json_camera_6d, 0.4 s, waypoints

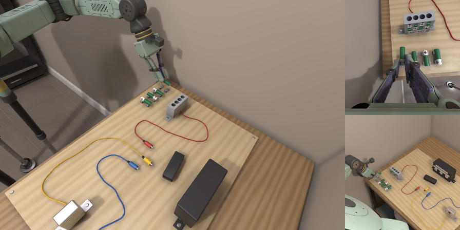R -46 -156 740, 34 80 49, -69 57 -45, 13. Base. Camera 530, 9 -64 -76
{"arm": {"position": [-0.046, -0.156, 0.740], "rotation": [0.641, 0.184, -0.745, -0.686, 0.572, -0.449], "gripper": 0.013}, "base": [0.000, 0.000, 0.000]}

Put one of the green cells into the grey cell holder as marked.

{"arm": {"position": [-0.021, -0.155, 0.705], "rotation": [0.028, 0.570, -0.821, -0.861, 0.431, 0.270], "gripper": 0.007}, "base": [0.000, 0.000, 0.000]}
